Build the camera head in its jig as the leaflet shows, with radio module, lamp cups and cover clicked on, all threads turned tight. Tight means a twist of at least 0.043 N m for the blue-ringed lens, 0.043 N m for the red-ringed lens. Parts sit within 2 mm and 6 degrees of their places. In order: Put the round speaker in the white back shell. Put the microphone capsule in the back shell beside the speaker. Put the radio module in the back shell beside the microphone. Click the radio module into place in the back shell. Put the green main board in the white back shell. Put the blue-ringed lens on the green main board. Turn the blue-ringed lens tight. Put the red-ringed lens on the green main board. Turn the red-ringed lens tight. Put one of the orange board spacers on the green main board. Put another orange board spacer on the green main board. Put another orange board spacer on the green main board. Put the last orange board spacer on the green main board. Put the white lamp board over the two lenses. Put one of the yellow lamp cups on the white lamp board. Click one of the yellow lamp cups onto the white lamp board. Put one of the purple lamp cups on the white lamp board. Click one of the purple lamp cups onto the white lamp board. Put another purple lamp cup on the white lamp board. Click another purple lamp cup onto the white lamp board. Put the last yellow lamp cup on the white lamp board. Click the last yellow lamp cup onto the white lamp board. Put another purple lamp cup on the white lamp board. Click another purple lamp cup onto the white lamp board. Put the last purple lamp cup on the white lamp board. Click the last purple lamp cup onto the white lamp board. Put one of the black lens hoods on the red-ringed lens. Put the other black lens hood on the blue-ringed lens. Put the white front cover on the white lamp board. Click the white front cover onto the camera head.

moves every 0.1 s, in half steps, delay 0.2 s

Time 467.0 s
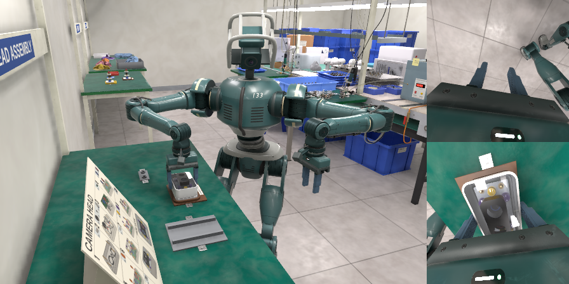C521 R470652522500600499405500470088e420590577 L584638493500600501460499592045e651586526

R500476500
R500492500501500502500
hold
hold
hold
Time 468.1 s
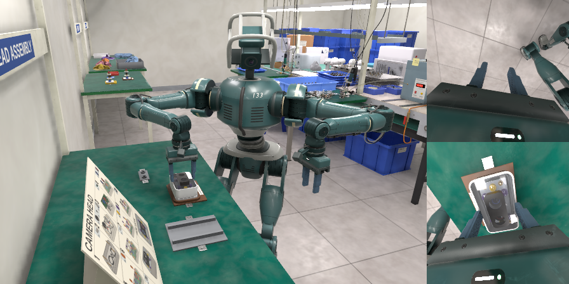C521 R470644522499600500405499470067e420587577 L585638493500600501460499592045e651586526

hold
hold
R500504500
R500510500
R500516500
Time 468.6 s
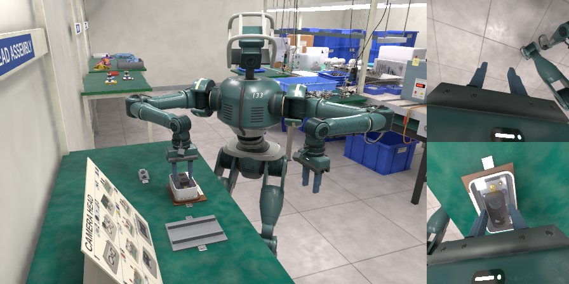C521 R470644522499600500405499470046e420587577 L585638493500600501460499592045e651586526

R500520500
R500526500
R498532501
R500534500
hold
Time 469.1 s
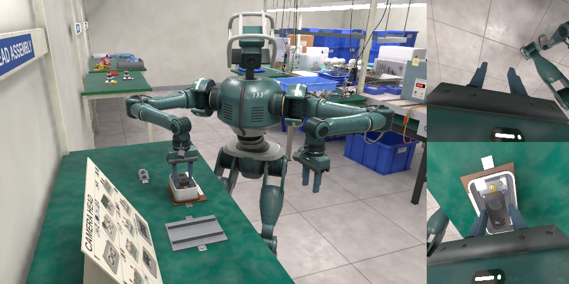C521 R470646522499600499405499470046e420588577 L585638493500600501460499592045e651586526

hold
R500516500
R500500500
R500486500
R498472501500500500540
R501456512500500500540
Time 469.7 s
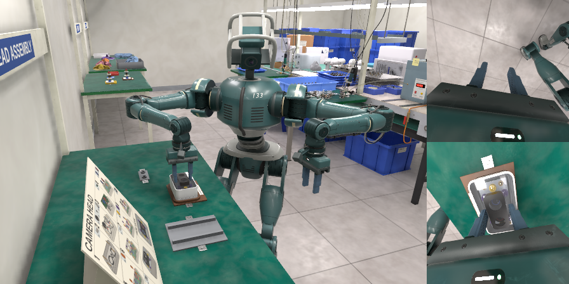C521 R470645522499600500405499470046e420588577 L585639493500600501460499592045e651586526

R505444525500500500540e491470516
R506434542500500500540e488460525
R507432550500500500540e487464528
R506440549500500500534
R505452540
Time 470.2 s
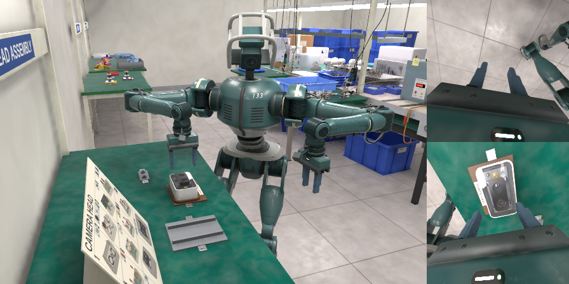C521 R471632528499600500405499470080e418581580 L585638493500600501460499592045e651586526

R505468528
R502478518
R501490509
hold
hold
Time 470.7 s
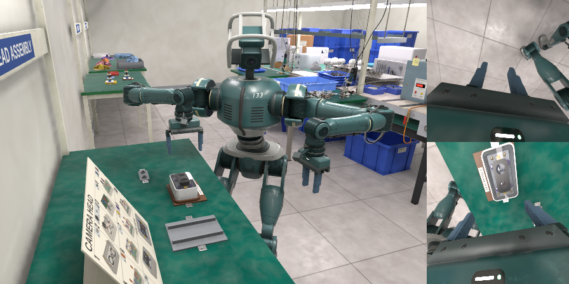C521 R472622536499600499405499470110e416576585 L585638493500600501460499592045e651586526

hold
hold
hold
hold
hold
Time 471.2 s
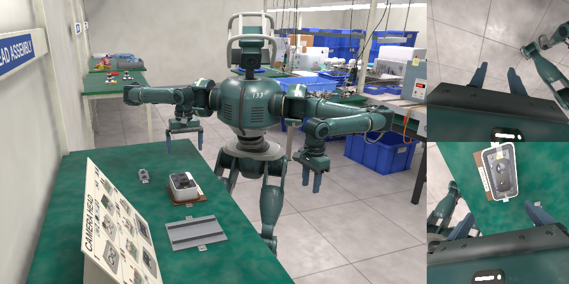C521 R472622537499600500405499470110e416576585 L585638493500600501460499592045e651586526

hold
hold
hold
hold
hold
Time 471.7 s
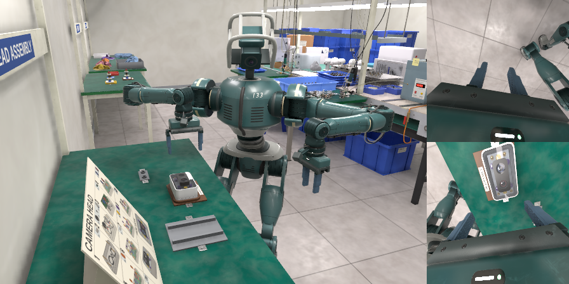C521 R472622537499600500405499470110e416576585 L585638493500600501460499592045e651586526

done
